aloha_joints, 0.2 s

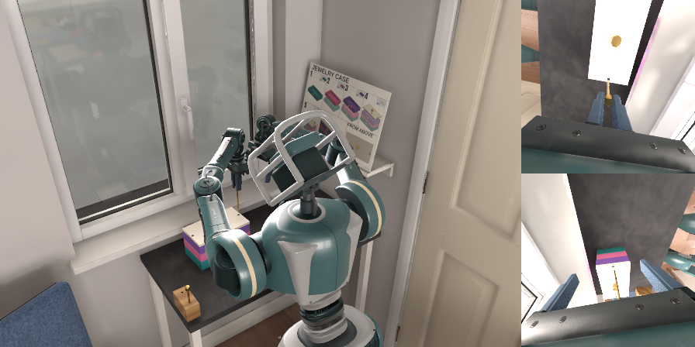R joints 94 32 -81 63 -77 95 113, 574 -185 264, -5 27 -96, -98 -18 0, 110. L joints 97 -14 -83 37 89 -99 -38, 549 -77 260, 0 1 -100, 100 2 0, 15. Torso joints 351. Base. Camera -782 658 1240, 72 -46 -52, -55 -84 -2
[1.690, -0.236, -1.449, 0.639, 1.557, -1.726, -0.667, 0.13, 1.639, 0.559, -1.421, 1.105, -1.346, 1.660, 1.977, 1.00, 0.351, 0.000, 0.000, 0.000]

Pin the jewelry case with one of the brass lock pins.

[1.683, -0.252, -1.452, 0.609, 1.549, -1.713, -0.682, 0.00, 1.639, 0.559, -1.421, 1.106, -1.346, 1.660, 1.978, 1.00, 0.351, 0.000, 0.000, 0.000]
